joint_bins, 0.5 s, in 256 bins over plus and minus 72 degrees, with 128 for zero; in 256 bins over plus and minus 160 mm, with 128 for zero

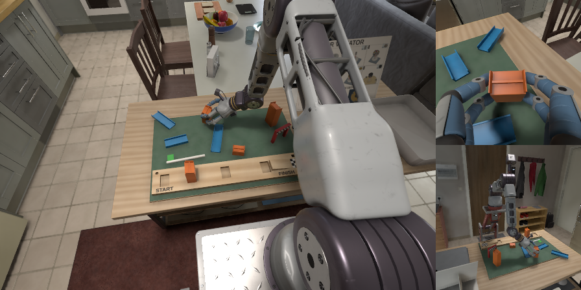R joints 4 66 97 -81 -45 112, 808 135 79, 35 68 -64, 89 -45 0, 46, tips 19 -32 146, 18 30 146, -18 30 146, -18 -31 147. Torso joints 575. Base. Head -8 55. Camera 170 180 736, 57 -8 -82, -14 -99 0

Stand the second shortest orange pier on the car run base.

135 118 154 116 121 108 63 128 127 128 128 130 129 128 129 128 128 127 128 128 128 128 128 128 128
